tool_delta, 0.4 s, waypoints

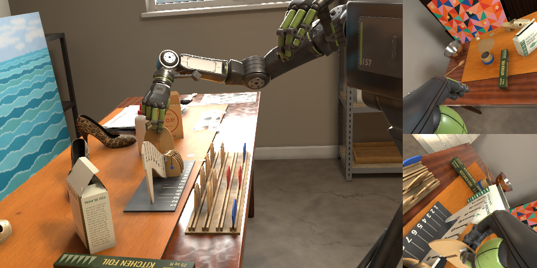R -169 427 1398, -22 98 -5, -12 -8 -99, 0, tips 15 38 124, 23 53 126, 6 53 125, -10 43 56, -22 42 51. L 193 141 902, 0 100 0, 92 0 38, 96, tips 15 12 123, 21 -106 124, 4 -106 125, -13 -107 122, -28 -104 102. Base. Camera 625, -3 31 95, 100 8 0

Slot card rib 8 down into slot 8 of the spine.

R506500521500501501501t501509496i499494498m499495498r500500500l501499501 L500500500500500500500 B500500500
